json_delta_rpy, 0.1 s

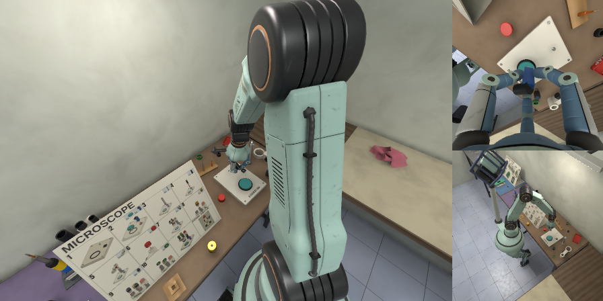R 329 -204 962, 3 -1 -100, 37 -93 2, 16, tips 0 -15 146, 18 9 145, -11 6 146. Base. Camera 29 153 1543, 50 -49 -72, -70 -71 0

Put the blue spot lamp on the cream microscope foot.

{"arm": {"position": {"x": 2.6, "y": -9.7, "z": -5.5}, "rotation": {"roll": 0.5, "pitch": -0.2, "yaw": -4.3}, "grip": 0.01}}
